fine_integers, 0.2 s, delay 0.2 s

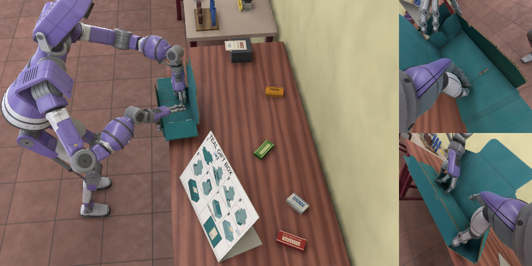R 513 -130 862, 29 4 -96, 76 59 25, 96, tips 18 -3 124, 26 130 111, 4 153 102, -18 145 98. L 569 104 810, 1 25 -97, -9 97 25, 27, tips 12 -44 123, 22 -55 124, 3 -117 121, -13 -107 121. Base. Camera 593 -1410 2399, 3 62 -79, 100 -8 -2
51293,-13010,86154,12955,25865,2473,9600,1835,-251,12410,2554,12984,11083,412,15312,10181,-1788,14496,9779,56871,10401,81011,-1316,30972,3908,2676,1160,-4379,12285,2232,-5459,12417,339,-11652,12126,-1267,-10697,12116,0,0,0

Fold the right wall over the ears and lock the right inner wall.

51526,-13980,86726,15947,23253,4717,9600,1818,-683,12296,2654,13864,10267,414,15315,10176,-1769,14523,9733,56643,10902,79960,-1251,31020,4670,1203,1200,-5979,11575,2092,-4602,12083,489,-10568,12587,-1262,-10715,12112,1,1,0
